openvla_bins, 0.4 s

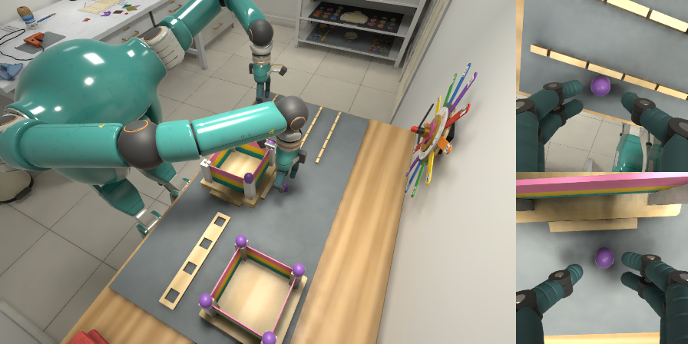R 76 23 732, 3 62 79, 44 -72 54, 39, tips 0 -29 146, 12 28 147, -12 28 146. L 16 -268 964, 3 61 79, -20 78 -59, 40, tips 0 29 146, 12 -28 147, -12 -28 147. Camera 651, -3 -61 -79

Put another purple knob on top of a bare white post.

128 135 135 128 128 128 64 128 132 128 128 124 128 128 124 128 128 128 128 128 128 128 80 128 128 128 128 128 128 128 128 128
